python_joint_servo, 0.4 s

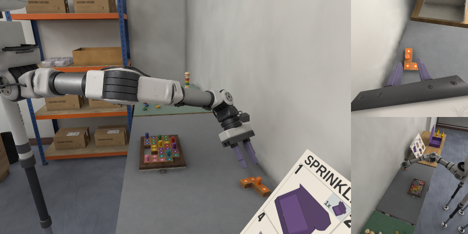R joints 35 94 -111 65 -118 79 103, 936 -176 83, 26 -59 -77, -91 -42 1, 38. Torso joints 644. Base. Camera 593 -802 507, 15 92 -36, 99 -16 -1
arm.servo_j([0.603, 1.633, -1.938, 1.137, -2.064, 1.381, 1.803])
arm.gripper.move(0.038)
torso.move(0.644)
base.move(0.000, 0.000, 0.000)

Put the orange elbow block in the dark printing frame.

arm.servo_j([0.578, 1.621, -1.940, 1.080, -2.063, 1.382, 1.793])
